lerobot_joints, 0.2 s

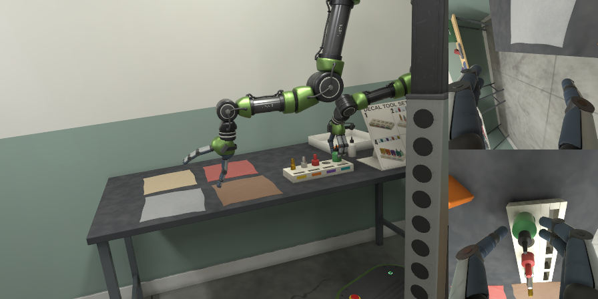R joints -53 -10 88 -40 -68 -94, 328 4 873, 1 5 -100, -94 34 0, 51, tips 0 -35 145, 12 34 146, -12 34 147. L joints 62 8 83 0 -85 0, 337 696 971, 34 62 -70, -33 -62 -71, 126, tips 0 75 145, 12 -74 147, -12 -74 147. Torso joints 839. Base. Camera -679 1208 1331, 83 -50 -25, -54 -84 -12
{"right_j1.pos": -53.2, "right_j2.pos": -10.5, "right_j3.pos": 88.4, "right_j4.pos": -40.5, "right_j5.pos": -67.6, "right_j6.pos": -93.6, "right_grip.pos": 41, "right_thumb_x.pos": 0.0, "right_thumb_y.pos": -34.9, "right_thumb_z.pos": 145.5, "right_index_x.pos": 11.5, "right_index_y.pos": 33.9, "right_index_z.pos": 146.0, "right_middle_x.pos": -11.5, "right_middle_y.pos": 33.6, "right_middle_z.pos": 146.7, "left_j1.pos": 61.8, "left_j2.pos": 7.6, "left_j3.pos": 82.9, "left_j4.pos": 0.4, "left_j5.pos": -85.2, "left_j6.pos": -0.3, "left_grip.pos": 100, "left_thumb_x.pos": 0.0, "left_thumb_y.pos": 75.2, "left_thumb_z.pos": 145.4, "left_index_x.pos": 11.5, "left_index_y.pos": -74.1, "left_index_z.pos": 146.5, "left_middle_x.pos": -11.5, "left_middle_y.pos": -74.1, "left_middle_z.pos": 146.5, "t1.pos": 838.7, "forward.pos": 0.0, "left.pos": 0.0, "turn_left.pos": 0.0}

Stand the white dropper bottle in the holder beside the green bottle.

{"right_j1.pos": -53.5, "right_j2.pos": -11.1, "right_j3.pos": 95.3, "right_j4.pos": -39.1, "right_j5.pos": -73.9, "right_j6.pos": -98.4, "right_grip.pos": 41, "right_thumb_x.pos": 0.0, "right_thumb_y.pos": -35.1, "right_thumb_z.pos": 145.5, "right_index_x.pos": 11.5, "right_index_y.pos": 34.2, "right_index_z.pos": 146.1, "right_middle_x.pos": -11.5, "right_middle_y.pos": 34.4, "right_middle_z.pos": 146.7, "left_j1.pos": 61.8, "left_j2.pos": 7.6, "left_j3.pos": 82.8, "left_j4.pos": 0.4, "left_j5.pos": -85.2, "left_j6.pos": -0.3, "left_grip.pos": 100, "left_thumb_x.pos": 0.0, "left_thumb_y.pos": 75.2, "left_thumb_z.pos": 145.4, "left_index_x.pos": 11.5, "left_index_y.pos": -74.1, "left_index_z.pos": 146.5, "left_middle_x.pos": -11.5, "left_middle_y.pos": -74.1, "left_middle_z.pos": 146.5, "t1.pos": 838.7, "forward.pos": -0.1, "left.pos": 0.2, "turn_left.pos": 0.0}
